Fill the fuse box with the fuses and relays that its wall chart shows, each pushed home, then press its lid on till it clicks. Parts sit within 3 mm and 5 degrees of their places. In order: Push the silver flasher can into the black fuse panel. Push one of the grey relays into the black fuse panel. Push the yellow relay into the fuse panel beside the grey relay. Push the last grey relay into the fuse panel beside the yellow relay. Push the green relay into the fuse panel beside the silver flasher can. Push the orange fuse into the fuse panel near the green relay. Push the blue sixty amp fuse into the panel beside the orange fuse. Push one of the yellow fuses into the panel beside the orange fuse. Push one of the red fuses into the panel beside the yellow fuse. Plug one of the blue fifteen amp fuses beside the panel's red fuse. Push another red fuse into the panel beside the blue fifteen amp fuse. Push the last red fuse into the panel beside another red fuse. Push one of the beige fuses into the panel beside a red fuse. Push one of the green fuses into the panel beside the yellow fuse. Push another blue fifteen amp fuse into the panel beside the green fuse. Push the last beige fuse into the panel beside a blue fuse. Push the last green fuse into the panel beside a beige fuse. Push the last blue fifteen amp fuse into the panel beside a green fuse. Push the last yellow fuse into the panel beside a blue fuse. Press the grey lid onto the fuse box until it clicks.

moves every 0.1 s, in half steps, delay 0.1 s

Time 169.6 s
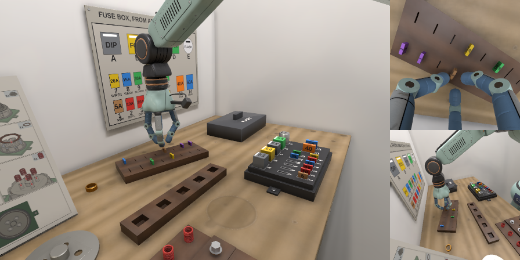C519 R475556397500600499415500448021t500482646i516509646m484509647e532458342

R500518500
R500522500
R500520500
R500518500
R500514500
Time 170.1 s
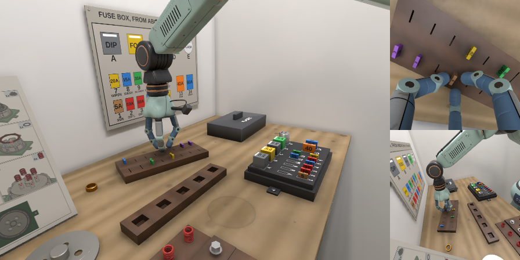C519 R475560397500600499415500448021t500482646i516509646m484509647e531460342

R500508500
hold
hold
Rt500505500i496498500m504497500
hold
Rt500505500i496497500m504497500
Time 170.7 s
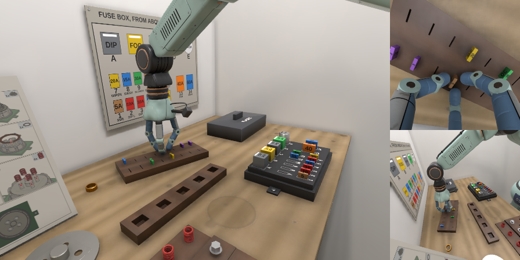C519 R475562397500600499415500448016t500484647i514509647m486508647e531461343

Rt500505500i496497500m505497500
Rt500505500i496497500m505498500
Rt500501500i499499500m501500500
Rt500503498i495497497m504497497
Rt500507495i491495494m508494494
